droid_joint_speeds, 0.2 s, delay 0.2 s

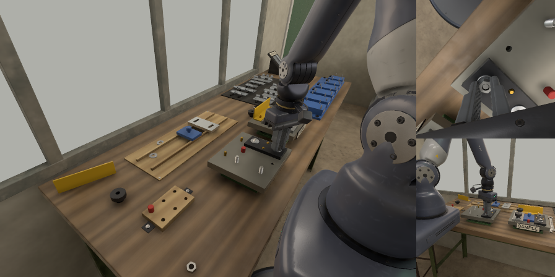R joints 42 35 119 0 25 167, 283 -203 80, 0 0 -100, 49 87 0, 16. Torso joints 535. Base. Camera 157 352 438, 48 -69 -54, -81 -58 2

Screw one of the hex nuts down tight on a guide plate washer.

[0.00, 0.00, 0.00, 0.00, 0.00, 0.00, 0.76, 0.000, 0.000, 0.000, 0.00]
